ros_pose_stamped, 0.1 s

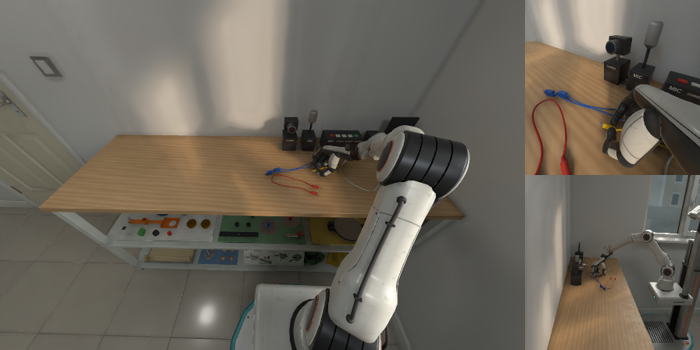R 666 -82 -1, -17 48 -86, 95 32 -1, 0, tips 25 52 154, 26 78 156, 9 62 96, -14 57 86, -30 57 77. Base. Camera 23 158 614, 70 2 -71, 3 -100 0
pose: {position: {x: 0.6659, y: -0.0821, z: -0.0006}, orientation: {x: -0.565, y: -0.782, z: -0.150, w: 0.215}}
gripper: {position: 0.0000}
thumb: {thumb_x: 0.0252, thumb_y: 0.0520, thumb_z: 0.1537}
index: {index_x: 0.0261, index_y: 0.0783, index_z: 0.1560}
middle: {middle_x: 0.0090, middle_y: 0.0616, middle_z: 0.0963}
ring: {ring_x: -0.0142, ring_y: 0.0572, ring_z: 0.0859}
little: {little_x: -0.0297, little_y: 0.0566, little_z: 0.0772}
base: {forward: 0.0000, left: 0.0000, turn_left: 0.000}

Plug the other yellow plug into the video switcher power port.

pose: {position: {x: 0.6658, y: -0.0823, z: 0.0126}, orientation: {x: -0.566, y: -0.782, z: -0.150, w: 0.215}}
gripper: {position: 0.0004}
thumb: {thumb_x: 0.0252, thumb_y: 0.0570, thumb_z: 0.1522}
index: {index_x: 0.0271, index_y: 0.0738, index_z: 0.1540}
middle: {middle_x: 0.0090, middle_y: 0.0616, middle_z: 0.0922}
ring: {ring_x: -0.0141, ring_y: 0.0583, ring_z: 0.0818}
little: {little_x: -0.0296, little_y: 0.0575, little_z: 0.0750}
base: {forward: 0.0000, left: 0.0001, turn_left: 0.000}
